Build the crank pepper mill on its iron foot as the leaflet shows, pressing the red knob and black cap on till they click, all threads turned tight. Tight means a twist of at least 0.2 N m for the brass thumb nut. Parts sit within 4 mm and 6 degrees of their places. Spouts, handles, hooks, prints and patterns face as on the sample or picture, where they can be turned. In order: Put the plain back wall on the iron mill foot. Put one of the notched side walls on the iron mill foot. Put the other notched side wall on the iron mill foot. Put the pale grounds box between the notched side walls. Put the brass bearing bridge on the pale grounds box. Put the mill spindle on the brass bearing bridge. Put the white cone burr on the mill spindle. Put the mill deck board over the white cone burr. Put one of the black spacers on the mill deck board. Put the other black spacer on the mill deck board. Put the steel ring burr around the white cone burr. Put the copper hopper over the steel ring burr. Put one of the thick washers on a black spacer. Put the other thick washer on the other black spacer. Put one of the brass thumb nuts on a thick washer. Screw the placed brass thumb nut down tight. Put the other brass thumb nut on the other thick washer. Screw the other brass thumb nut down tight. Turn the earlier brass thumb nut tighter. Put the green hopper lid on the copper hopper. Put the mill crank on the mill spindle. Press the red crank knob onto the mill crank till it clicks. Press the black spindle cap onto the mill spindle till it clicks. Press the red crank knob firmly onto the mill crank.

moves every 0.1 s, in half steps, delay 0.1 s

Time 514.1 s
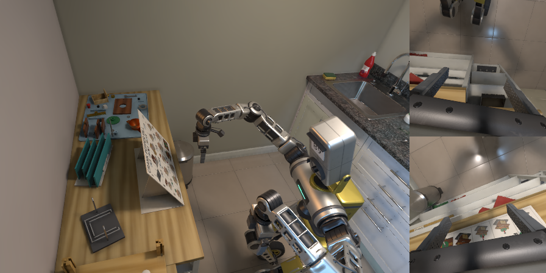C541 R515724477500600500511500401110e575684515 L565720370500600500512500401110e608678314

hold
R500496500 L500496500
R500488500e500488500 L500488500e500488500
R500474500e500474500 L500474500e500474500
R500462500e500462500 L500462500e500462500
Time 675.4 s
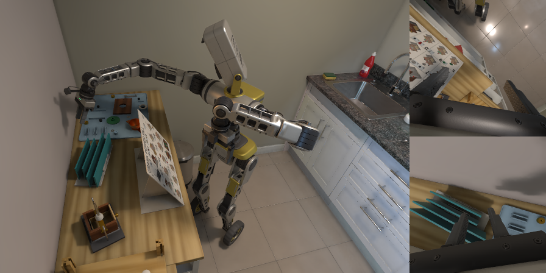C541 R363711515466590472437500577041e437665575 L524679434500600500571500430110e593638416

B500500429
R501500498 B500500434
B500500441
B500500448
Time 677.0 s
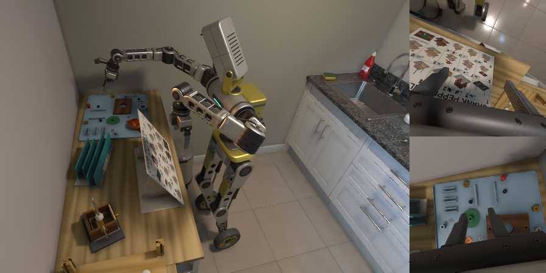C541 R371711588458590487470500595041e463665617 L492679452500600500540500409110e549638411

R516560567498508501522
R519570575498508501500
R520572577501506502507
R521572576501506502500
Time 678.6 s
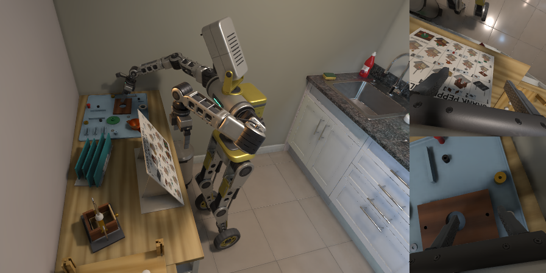C541 R382753629455589493484500599076e474679630 L492679453500600500540500409110e549638411

R500524500
R498522501
R500518500
R500512500
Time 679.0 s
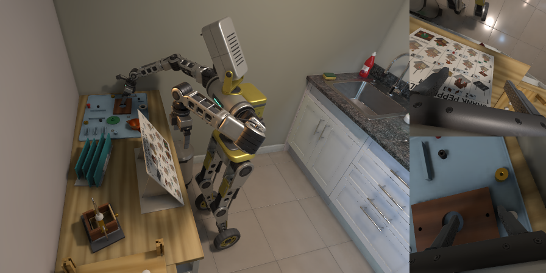C541 R382758629455589493484500599076e473681629 L491679453500600500540500409110e549638411

R500506500
hold
hold
R500500500500500500460
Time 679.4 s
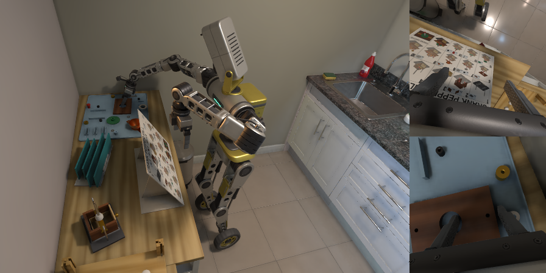C541 R382760629455589493484500599076e472682628 L491679453500600500540500409110e549638411

R500500500500500500460
R500500500500500500460
R500500500500500500490
R500500500500500500490
R500500500500500500490
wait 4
R500482500
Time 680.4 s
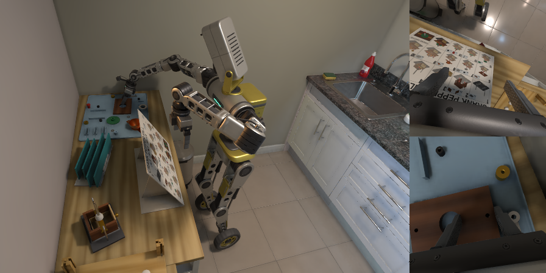C541 R382760629455589493484500599064e472682628 L492679453500600500540500409110e549638411

R501462497
R505442476
R508434451
R510432431
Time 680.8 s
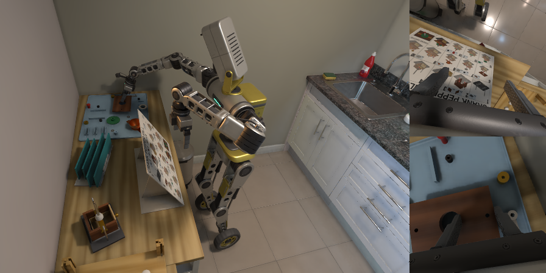C541 R382751625455589493484500599064e475679631 L491679453500600500540500409110e549638411

R513438423
R515440419e506480506 Le500500500
R514440417
R514440417
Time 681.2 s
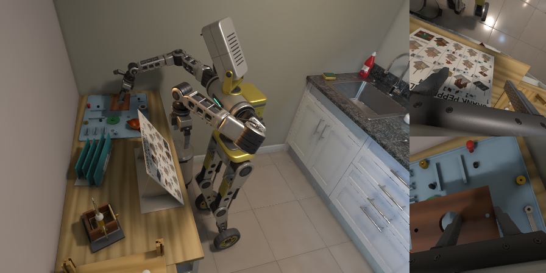C541 R385737609455589493484500599064e478675633 L491679453500600500540500409110e549638411

R514444422
R512454437
R509466455
R503482477
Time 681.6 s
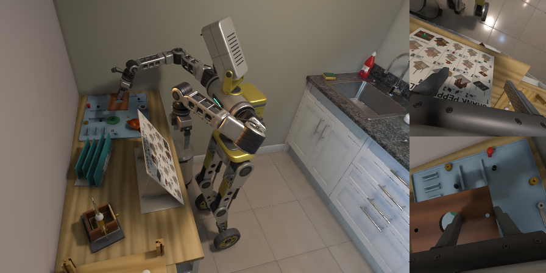C541 R388727595455589493484500599064e476672632 L491679452500600500540500409110e549638411

hold
hold
R500500500
B500500501
B500500506
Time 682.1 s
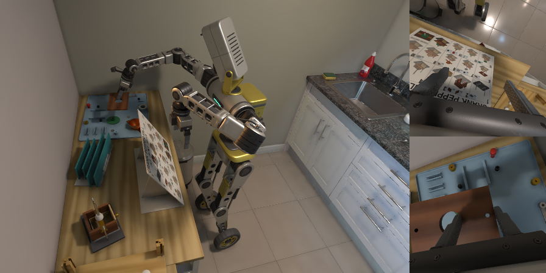C541 R388725593455589493484500599064e475671632 L491679453500600500540500409110e549638411

B500500514
B500500525
R501500497 B500500536
R500500496 L502500499 B500500546
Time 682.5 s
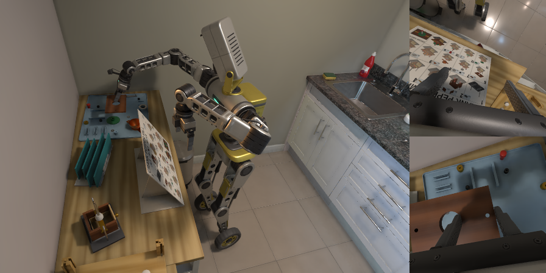C541 R385725584456589490478500598064e472671628 L496679449500600500545500411110e554638411

B500500555
L502500499 B500500563
R501498497 B500500569
L501500497 B500500574
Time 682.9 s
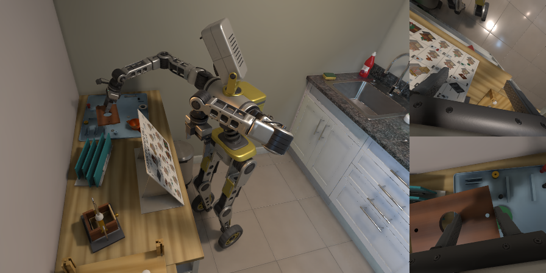C541 R378725553458589483462500593064e457671613 L510679440500600500560500420110e573638412

B500500578
B500500580
B500500581
B500500580
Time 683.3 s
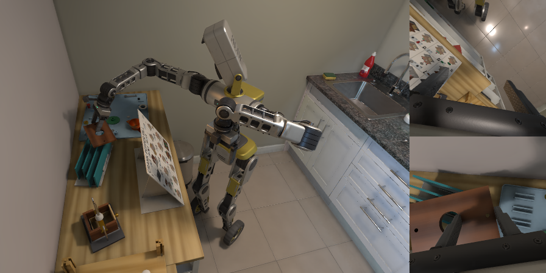C541 R377725511463589474442500581064e440671588 L532679431500600500577500436110e599638418

B500500578
B500500575
R500498500498498500500 B500500570
B500500564
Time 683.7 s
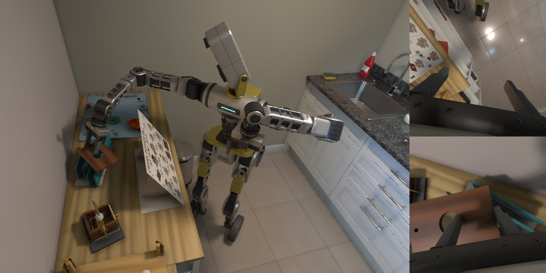C541 R386725470470589466425500566064e430671559 L555679428500600500589500455110e624638431

R500500502 L500500502 B500500556
R500500502 B500500548
B500500539
R499500502 B500500529
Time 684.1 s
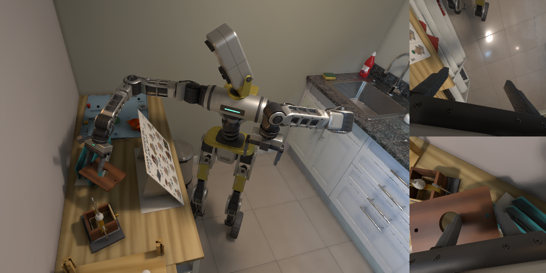C541 R398725444476589461415500552064e426671537 L571679429500600500595500470110e639638444

R499500504 L498500499 B500500518
R496500505500502500500
hold
R500498500
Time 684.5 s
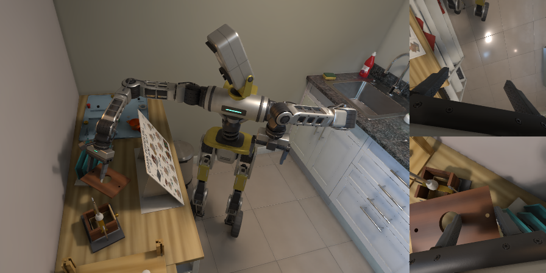C541 R401725437477589460413500549064e426672530 L576679430500600500597500474110e644638449

L500500500
hold
hold
hold
R501484492500504500500
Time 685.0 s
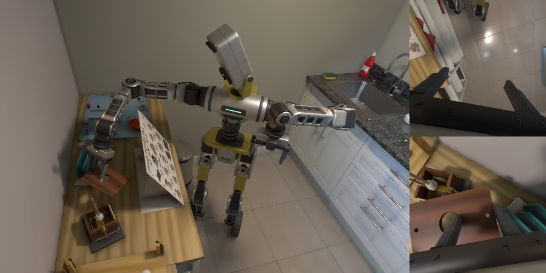C541 R401725437477589460413500549064e426671530 L575679430500600500597500474110e644638448

R503466480500510500500
R505442463500518500500
R508430450500524500500
R510436433500530500500
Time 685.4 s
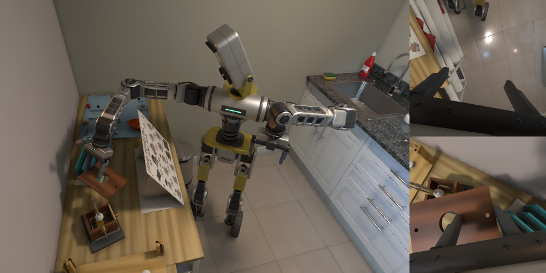C541 R402717432474589463418500557064e426669525 L575679430500600500597500474110e644638448

R511456425500534500500
R510478421500538500500
R512496423498536499500
R510524440498528499500
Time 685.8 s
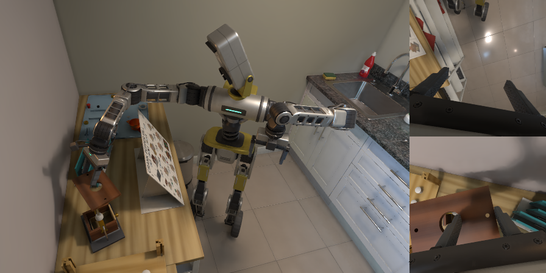C541 R404709416466589471436500576064e431664506 L575679430500600500597500474110e644638448

R507548460499520502500
R501574481499510502500e512522474
R500584494e502528490
R499566502e497522501
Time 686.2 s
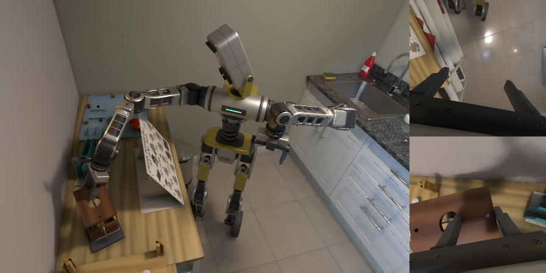C541 R405721408462589476446500584064e437666493 L575679430500600500597500474110e644638448

R502538501
R502514501
hold
hold
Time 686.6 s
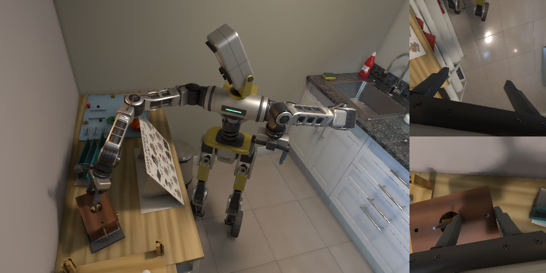C541 R406728408462589475445500584064e437670493 L575679430500600500597500474110e644638448

hold
hold
R500496500
hold
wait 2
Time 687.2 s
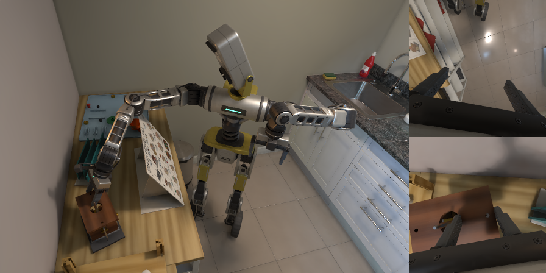C541 R405728408462589475445500584064e437670493 L575679430500600500597500474110e644638448

R501506498
R503512497
R503514497
R501512498
R501510498
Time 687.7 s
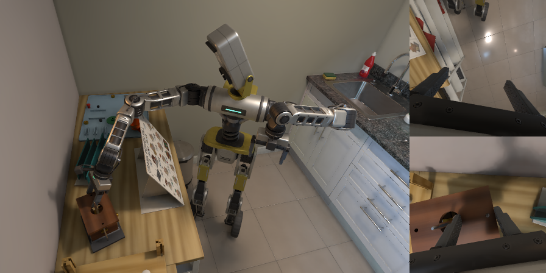C541 R406730408462589475445500584064e437671492 L575679430500600500597500474110e644638448

R501510498
R500506500
hold
hold
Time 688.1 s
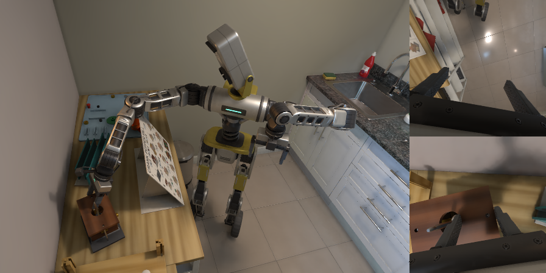C541 R406732408462589475445500584064e437671492 L575679430500600500597500474110e644638448

hold
R500504500
R500510500
R500516500
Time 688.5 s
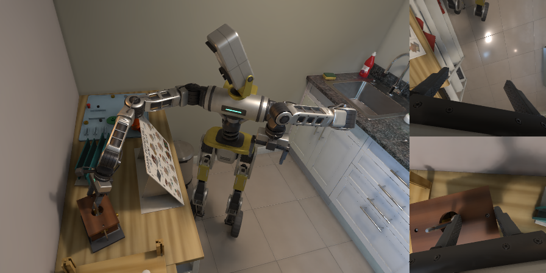C541 R406733408462589475445500584064e437672492 L575679430500600500597500474110e644638448

R501518498
R501520498
R500520500502500501500
R499514502509500505500
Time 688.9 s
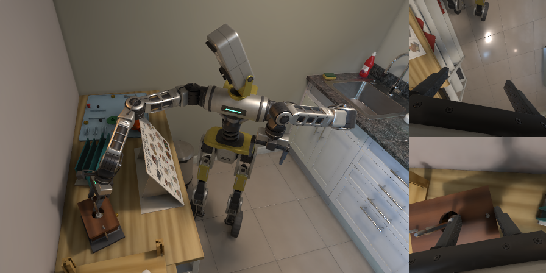C541 R406737408462589475445500584064e438673491 L575679430500600500597500474110e644638448

R499506502515500510500
R502502501512500509500
hold
hold
